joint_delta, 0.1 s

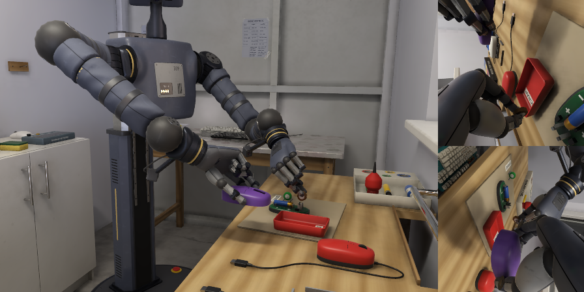R joints 102 49 -138 83 16 30 5, 632 -232 107, 73 22 -64, -29 96 0, 50, tips 14 13 124, 22 79 125, 4 78 125, -10 43 55, -22 42 51. L joints 45 6 -51 80 20 -55 -35, 660 -49 84, 65 19 -74, -28 96 0, 0, tips 15 -37 125, 16 -56 126, 6 -44 68, -10 -41 61, -21 -40 55. Torso joints 652. Base. Camera 1113 -862 358, -66 73 -18, 74 67 1

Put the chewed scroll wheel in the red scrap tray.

R500500500501500499499485t507560471i498468491m501469488r500499501l500500500 L539438476387487553505500t501495498i501505498m500500500r500500500l500500500 B500500500
